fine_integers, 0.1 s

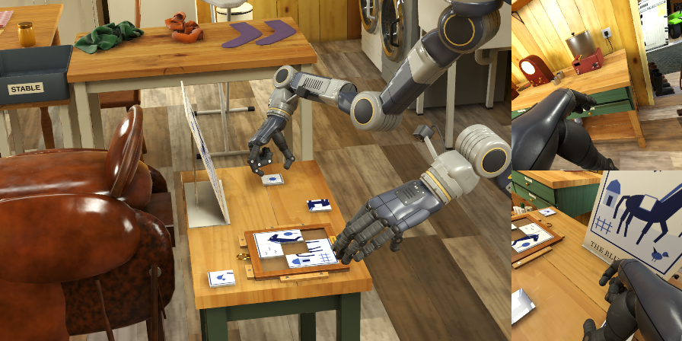R 383 -546 53, -6 44 -90, 99 11 -1, 37, tips 15 11 113, 15 83 114, 6 44 74, -10 40 66, -22 39 59. L 511 149 235, 30 -26 -92, -95 -13 -28, 96, tips 15 12 123, 21 -106 124, 4 -106 125, -13 -107 122, -28 -104 102. Base. Camera 1104 1203 931, -33 -85 -42, -93 38 -4
38330,-54585,5271,-18463,-20572,-4228,3722,1474,1100,11282,1510,8257,11369,646,4386,7413,-963,4008,6585,-2164,3864,5935,51128,14871,23512,-22620,20656,-6349,9600,1505,1196,12309,2110,-10564,12424,399,-10617,12530,-1255,-10691,12154,-2815,-10436,10223,0,0,0

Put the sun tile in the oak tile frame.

37392,-57905,5202,-20161,-19120,-4751,3768,1477,1094,11277,1506,8291,11387,647,4389,7398,-970,4074,6505,-2146,3866,5941,51136,14875,23507,-22635,20657,-6363,9600,1501,1195,12310,2112,-10563,12425,399,-10616,12531,-1257,-10692,12153,-2816,-10435,10223,-1,1,1
